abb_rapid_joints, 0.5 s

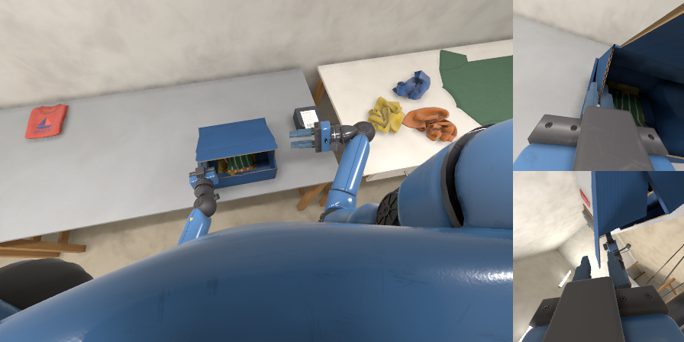R joints 34 4 97 78 -111 31, 450 -221 1104, 24 94 -26, -46 -12 -88, 33. L joints -25 -19 100 -64 -27 75, 497 123 986, 95 1 -32, 4 -100 9, 7. Torso joints 832. Base. Camera 87 -12 1734, 39 -8 -92, -20 -98 0
T_ROB_R: MoveAbsJ [34.0,4.1,96.9,78.2,-111.4,30.7], vmax, fine, tool0;
T_ROB_R: g_MoveTo 33.2;
T_ROB_L: MoveAbsJ [-24.7,-18.8,100.5,-64.2,-26.9,75.5], vmax, fine, tool0;
T_ROB_L: g_MoveTo 6.8;
Set_torso [832.0];
Set_base [0.0,0.0,0.0];

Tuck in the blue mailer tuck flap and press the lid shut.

T_ROB_R: MoveAbsJ [29.4,1.6,94.3,86.5,-110.6,38.6], vmax, fine, tool0;
T_ROB_L: MoveAbsJ [-24.6,-18.7,100.5,-63.3,-26.8,74.9], vmax, fine, tool0;
T_ROB_L: g_MoveTo 5.1;
Set_base [0.1,0.0,0.0];
